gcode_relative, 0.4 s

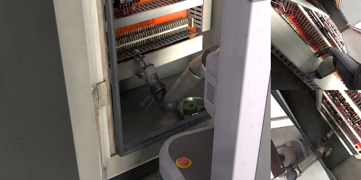R 618 98 303, 97 24 2, -3 3 100, 68, tips 13 -2 105, 20 79 105, 5 79 105, -9 37 47. Camera -789 563 1066, 82 -26 -51, -33 -94 -4

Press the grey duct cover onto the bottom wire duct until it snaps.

G91 G1 X0.2 Y-0.3 Z1.7 A0.1 B-0.3 C0.0 S53.7
